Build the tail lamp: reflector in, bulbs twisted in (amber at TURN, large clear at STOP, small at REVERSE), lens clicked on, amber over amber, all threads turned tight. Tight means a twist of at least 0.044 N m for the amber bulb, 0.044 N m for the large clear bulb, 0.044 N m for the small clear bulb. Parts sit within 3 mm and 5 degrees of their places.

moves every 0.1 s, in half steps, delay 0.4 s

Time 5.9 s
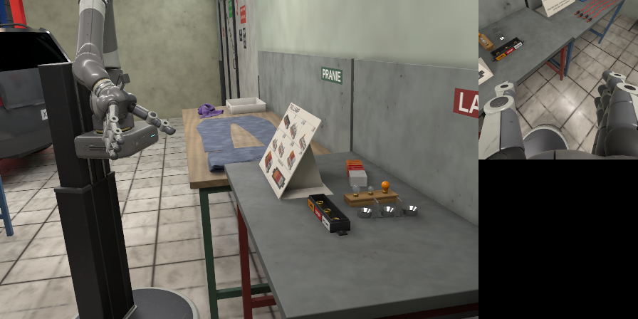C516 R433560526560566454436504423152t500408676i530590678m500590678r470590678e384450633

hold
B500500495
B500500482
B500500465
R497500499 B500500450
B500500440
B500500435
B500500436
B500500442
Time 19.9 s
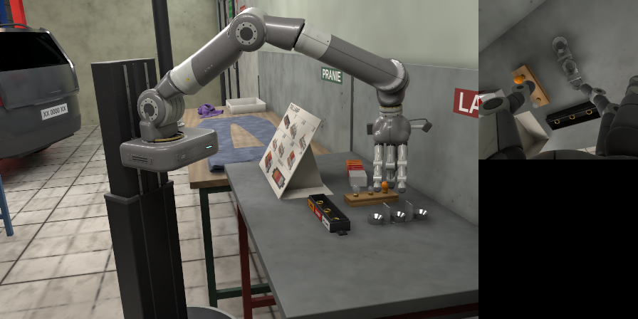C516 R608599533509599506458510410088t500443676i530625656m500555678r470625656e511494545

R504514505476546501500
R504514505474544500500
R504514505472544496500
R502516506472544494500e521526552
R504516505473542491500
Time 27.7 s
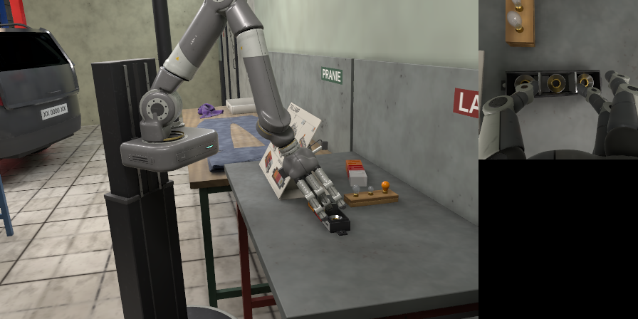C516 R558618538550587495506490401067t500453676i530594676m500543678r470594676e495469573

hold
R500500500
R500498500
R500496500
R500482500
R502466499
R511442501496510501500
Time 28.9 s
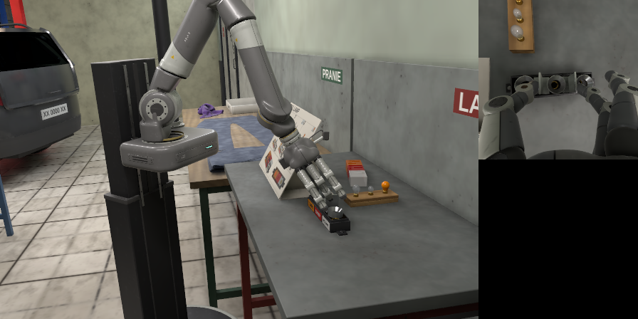C516 R560609538549587490501488401067t500453676i530594676m500543678r470594676e488464573

R609492537501534507500
R603500544513530513500
R592506547525526516500
R580512551533524520500
R569518556536522520500
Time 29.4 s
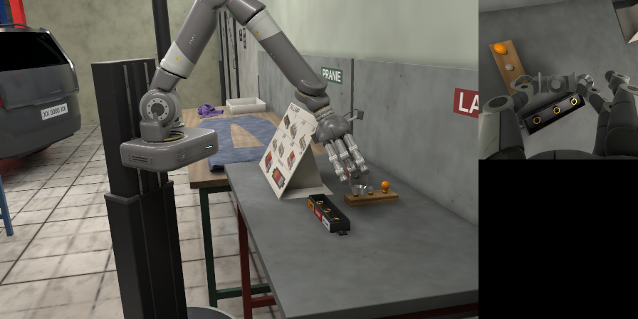C516 R585597541538586466470477407067t500453676i530594676m500543678r470594676e489465577

R564526559534522521500
R553530555532520521500
R540530545526516518500
R525522529517512512500
R512512516508506507500
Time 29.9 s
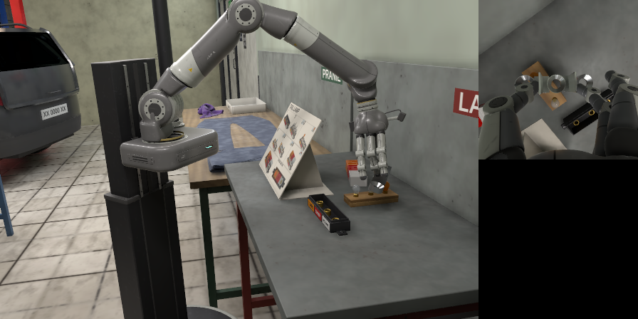C516 R607600556514598483450492414067t500453676i530594676m500543678r470594676e509482569

R505504506503502500500
hold
R499500498502500499500
hold
hold
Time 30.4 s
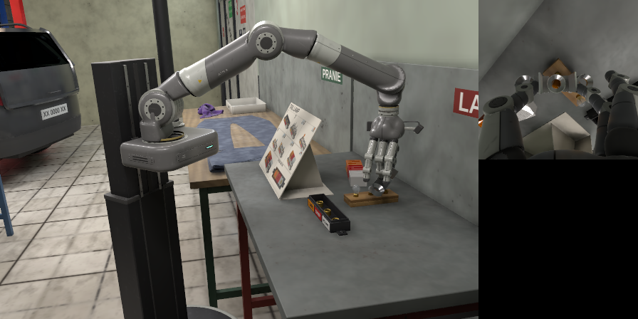C516 R615606566500600499441499419067t500453676i530594676m500543678r470594676e523501567

R498486501495498494500
R494472499490496487500
R481466492487488480500
R465470481485482474500
R449476471482478471500e426410496
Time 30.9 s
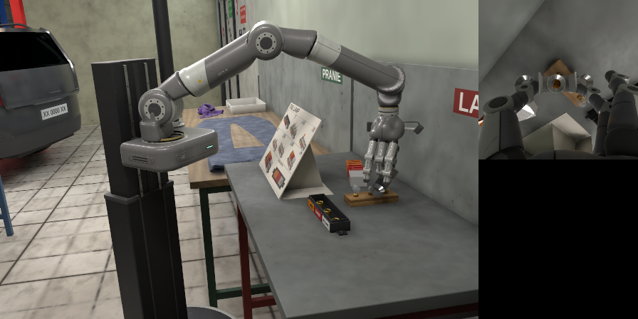C516 R615606566501600499441500419067t500453676i530594676m500543678r470594676e522501566

R440484465482474471500
R432490459481470472500
R423494453479468473500
R413498454483466478500
R406504454487466487500
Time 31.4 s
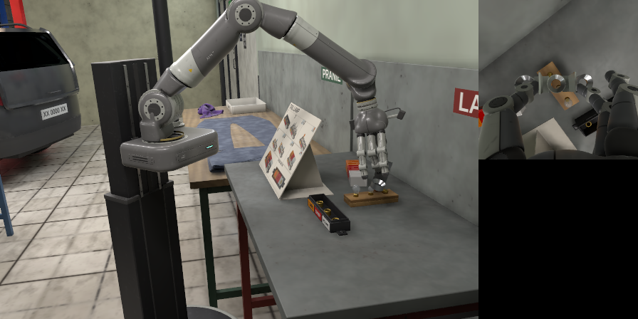C516 R607599561525596488454500411067t500453676i530594676m500543678r470594676e509482567

R412508455492470493500
R429510464496476498500
R441512473498480501500
R445514475500482503500
R439514474498482501500
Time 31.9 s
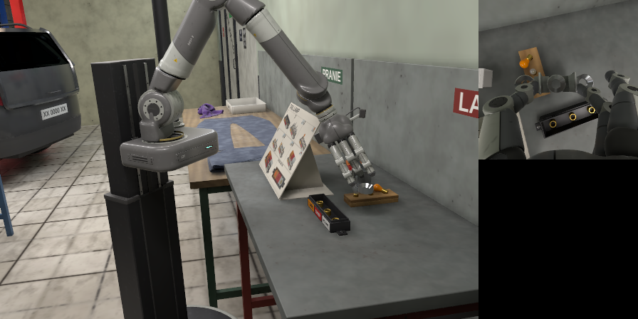C516 R585598548548587486483493402067t500453676i530594676m500543678r470594676e489465568

R434518473498482501500
R440520481500488500500
R453522488
R472516496
R486508498
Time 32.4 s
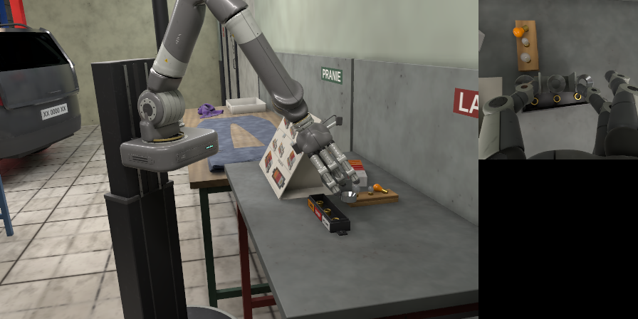C516 R567602540550586493503490401067t500453676i530594676m500543678r470594676e478461557

hold
hold
R500500500
hold
hold
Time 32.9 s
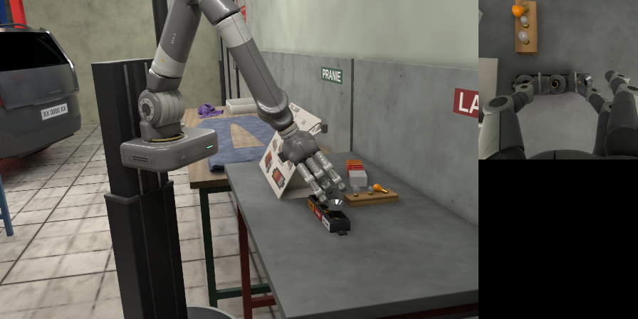C516 R558605538550586495506490401067t500453676i530594676m500543678r470594676e474461554

R500512500
R501524502
R500530500
R499530498
R499528498
R500526500
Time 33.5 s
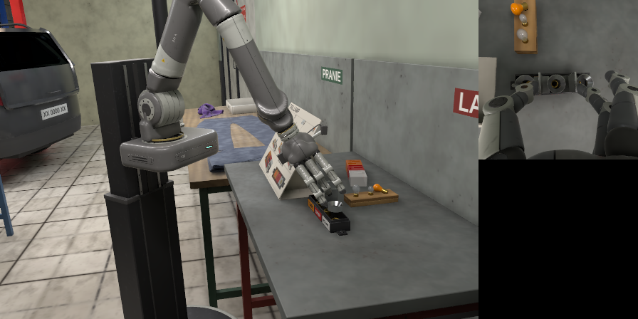C516 R558607538550586495506491401067t500453676i530594676m500543678r470594676e476461554

R500524500
R500522500
R499514498
R500508500
R498504501
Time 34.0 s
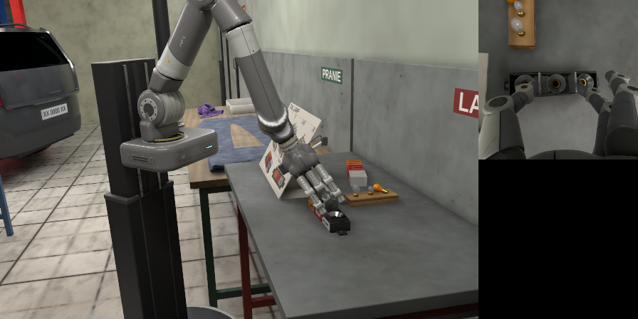C516 R558615538550586495506491401067t500453676i530594676m500543678r470594676e484465555

Rt500516497m500479497
hold
R500502500500500500500
hold
hold
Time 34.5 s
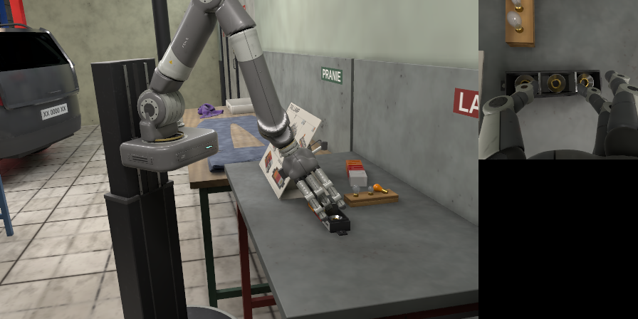C516 R558618538550586495506490401067t500454676i530594676m500544678r470594676e488467555

Rt500512498m500484498
R500500500t500504500m500494500
Rt500499500m500501500
R500498500t500498500m500502500
R500496500t500497501m500503500
R500494500t500496501m500504500
R500480500t500486501i500514493m500513500r500514493
R503464500t500486499i500530481m500496500r500530481
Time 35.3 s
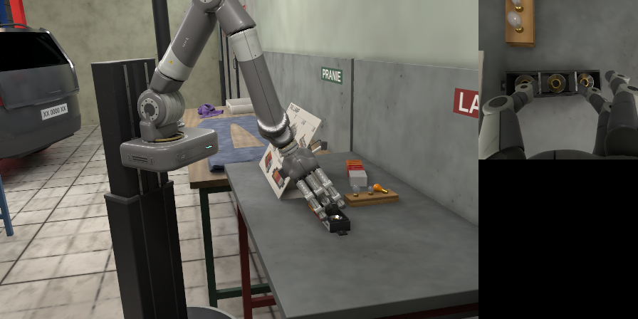C516 R558618538550586494506490401070t500452676i530594676m500545678r470594676e488467556

R511442504497504502500t500495499m500488500
R523426507492506506500t500499499m500488500
R543434517491508507500t500501499m500488500
R559450520490510510500m500488500
R573460522490510510500t500505499i500501499m500487499r500501499e522502541
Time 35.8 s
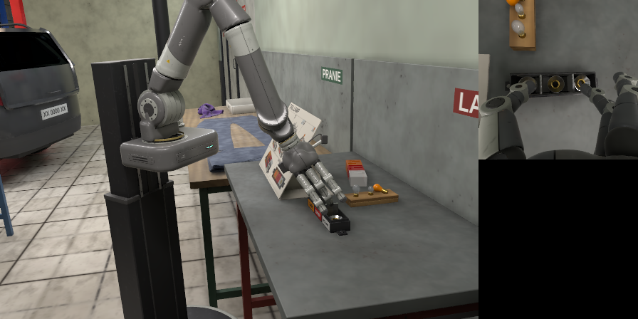C516 R559612537550586494505490401087t500440677i530613666m500551678r470613666e483465555

R587468524489510509500t500510500m500494500e539514538
R595478525486512508500t500512500m500494500e559526540
R605488537486512508500t500512500
R609496552483514508500t500512500
R595512570482514509500t500512500
